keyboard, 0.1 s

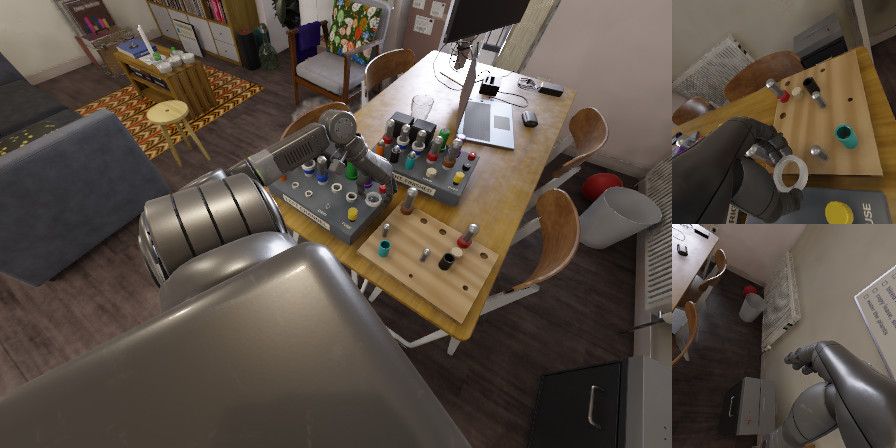R 597 116 33, 0 100 0, 85 0 53, 96, tips 15 -12 123, 21 106 124, 4 106 125, -13 107 122, -28 104 102. L 101 553 484, 0 100 0, -98 0 19, 38, tips 15 -21 124, 24 -74 125, 6 -73 125, -10 -43 56, -22 -42 51. Base. Head 58 54. Camera 1452, 0 81 58, 100 0 0

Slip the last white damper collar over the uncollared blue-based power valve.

L> a17 r5 w16 q1 x14
